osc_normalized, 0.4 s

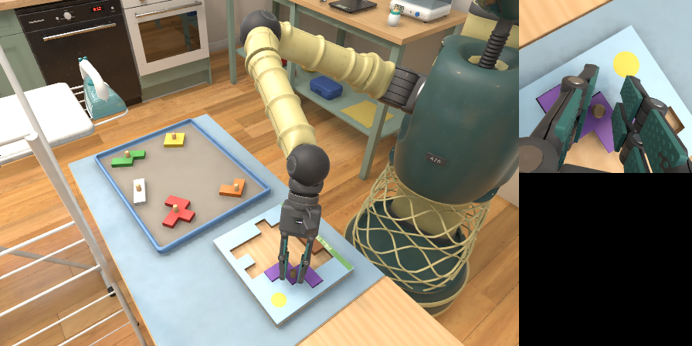R 828 -84 61, 44 24 -86, 48 -88 0, 26. Base. Camera 1201 143 732, -56 -49 -67, -66 75 0

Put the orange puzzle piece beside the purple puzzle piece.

[-0.149, -0.413, 0.206, 0.002, 0.000, -0.340, 0.29, 0.000, 0.000, 0.000]
